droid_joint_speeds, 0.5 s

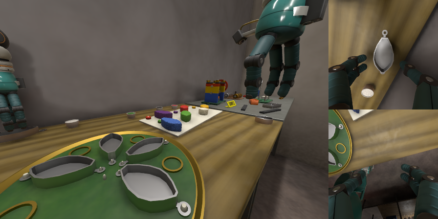R joints 100 101 -55 137 -69 91 -38, 347 -279 153, 1 0 -100, 19 -98 0, 79, tips 0 -49 146, 12 48 147, -12 48 147. L joints 106 68 -82 69 -81 83 66, 618 339 50, 0 0 -100, 75 67 0, 74, tips 0 46 145, 12 -45 147, -12 -45 147. Torso joints 389. Base. Camera 186 -25 166, 94 -26 -23, -26 -96 0

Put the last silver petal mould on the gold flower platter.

[0.00, 0.00, 0.00, 0.00, 0.00, 0.00, 0.00, 0.37, 0.000, 0.000, 0.000, 0.000, 0.000, 0.000, 0.000, 0.000, 0.000, -0.06, -0.02, -0.01, -0.02, -0.02, -0.06, -0.01, 0.50, 0.000, -0.014, 0.000, 0.000, 0.014, 0.000, 0.000, 0.014, 0.000, 0.000, 0.000, 0.000, 0.000]
